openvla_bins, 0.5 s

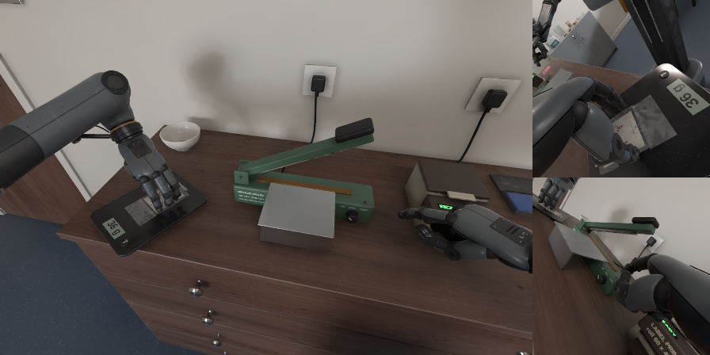R 287 115 452, -22 43 87, -45 -84 30, 0, tips 35 77 94, 29 110 121, 6 40 65, -13 37 59. L -263 42 601, 0 76 66, -74 -44 51, 60, tips 17 -11 124, 27 -85 125, 6 -88 125, -16 -87 122. Camera 1324, 0 -75 -67

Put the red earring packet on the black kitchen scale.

128 128 128 128 128 128 0 128 128 128 128 128 128 128 128 128 128 128 128 128 90 95 128 128 128 214 128 130 128 128 126 128 128 127 128 128 127 128
